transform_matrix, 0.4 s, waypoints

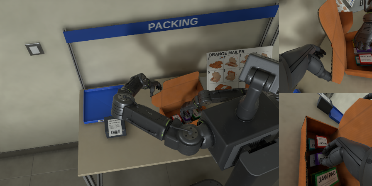R 417 -6 60, -6 -7 -100, 65 76 -9, 16, tips 13 24 105, 17 52 105, 3 54 105, -10 55 102, -23 57 92. L 559 133 180, -17 -12 -98, -57 82 0, 69, tips 13 2 104, 18 -81 105, 3 -80 105, -10 -81 102, -23 -81 89. Base. Camera -333 519 1327, 62 -20 -76, -36 -93 -5
right matrix: -0.761 0.646 -0.062 0.417 0.649 0.758 -0.070 -0.006 0.001 -0.093 -0.996 0.060; gripper: 0.016; thumb: 0.013 0.024 0.105; index: 0.017 0.052 0.105; middle: 0.003 0.054 0.105; ring: -0.010 0.055 0.102; little: -0.023 0.057 0.092
left matrix: -0.805 -0.568 -0.171 0.559 -0.555 0.823 -0.119 0.133 0.208 -0.001 -0.978 0.180; gripper: 0.069; thumb: 0.013 0.002 0.104; index: 0.018 -0.081 0.105; middle: 0.003 -0.080 0.105; ring: -0.010 -0.081 0.102; little: -0.023 -0.081 0.089
base: 0.000 0.000 0.000

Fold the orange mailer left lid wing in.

right matrix: -0.760 0.646 -0.070 0.416 0.649 0.756 -0.081 -0.007 0.001 -0.107 -0.994 0.053; gripper: 0.023; thumb: 0.013 0.023 0.105; index: 0.018 0.062 0.107; middle: 0.003 0.058 0.107; little: -0.023 0.058 0.092
left matrix: -0.703 -0.665 -0.252 0.522 -0.625 0.747 -0.227 0.132 0.340 -0.002 -0.941 0.175; gripper: 0.070; little: -0.024 -0.081 0.089
base: 0.000 0.000 0.001
